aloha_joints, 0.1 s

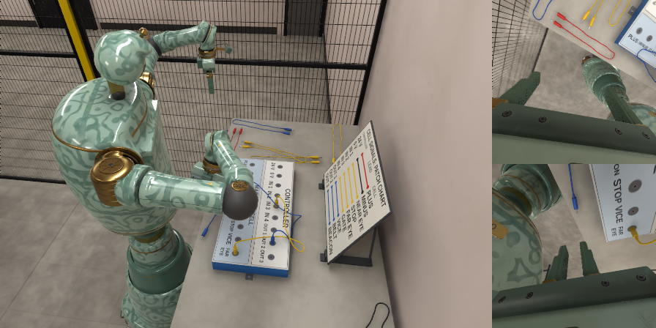R joints 92 23 -101 125 -115 114 -2, 242 -108 177, -32 -27 -91, 88 -43 -18, 21. L joints -9 89 36 127 157 -139 92, 301 408 326, 0 0 -100, 0 -100 0, 110. Torso joints 409. Base. Camera 309 -888 1024, 7 74 -67, 99 -12 -2
[-0.164, 1.561, 0.628, 2.211, 2.732, -2.424, 1.601, 1.00, 1.600, 0.399, -1.756, 2.183, -2.000, 1.995, -0.030, 0.19, 0.409, 0.000, 0.000, 0.000]

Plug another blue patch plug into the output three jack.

[-0.164, 1.561, 0.628, 2.212, 2.732, -2.422, 1.602, 1.00, 1.529, 0.256, -1.909, 2.122, -2.154, 1.982, 0.123, 0.19, 0.409, 0.000, 0.000, 0.000]
